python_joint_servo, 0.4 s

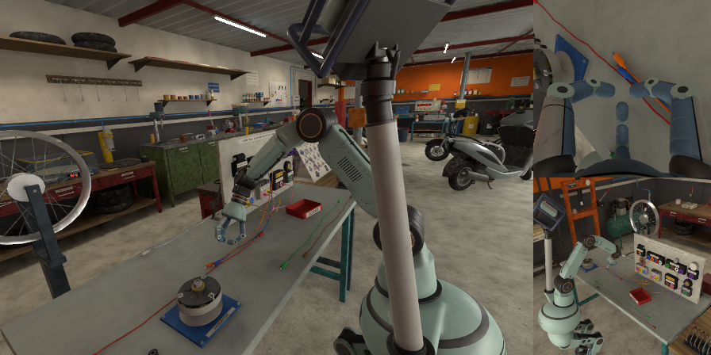R joints -7 24 97 -135 -56 -116, 478 209 867, -4 60 -80, 6 -80 -60, 23, tips 0 -19 133, 17 10 133, -17 10 132. Torso joints 142. Base. Camera -164 689 1333, 63 -72 -28, -76 -65 -5
arm.servo_j([-0.117, 0.412, 1.692, -2.363, -0.969, -2.028])
arm.gripper.move(0.023)
arm.move_thumb(0.000, -0.019, 0.133)
arm.move_index(0.017, 0.010, 0.133)
arm.move_middle(-0.017, 0.010, 0.132)
torso.move(0.142)
base.move(0.000, 0.000, 0.000)

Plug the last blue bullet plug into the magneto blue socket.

arm.servo_j([-0.131, 0.448, 1.699, -2.341, -0.934, -2.065])
arm.move_index(0.016, 0.010, 0.133)
arm.move_middle(-0.018, 0.011, 0.133)
